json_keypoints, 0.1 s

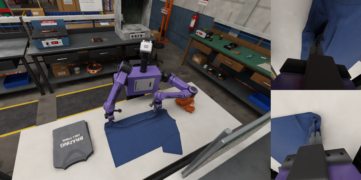R 340 -355 893, 0 0 -100, -98 -21 0, 3. L 298 93 902, -1 -1 -100, 98 20 -1, 5. Base. Camera 1033 -362 1909, -71 22 -67, 23 97 7
{"right": {"points": [339.5, -355.8, 1012.8, 351.0, -353.0, 892.8, 328.5, -357.9, 892.7]}, "left": {"points": [299.3, 93.1, 1022.1, 310.3, 95.0, 902.0, 286.2, 90.0, 902.3]}, "base": [0.0, 0.0, 0.000]}

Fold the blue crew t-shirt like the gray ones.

{"right": {"points": [332.3, -359.2, 1020.6, 342.4, -356.8, 900.7, 322.8, -361.0, 900.6]}, "left": {"points": [292.6, 93.9, 1048.8, 299.2, 95.3, 928.3, 273.3, 89.9, 929.7]}}
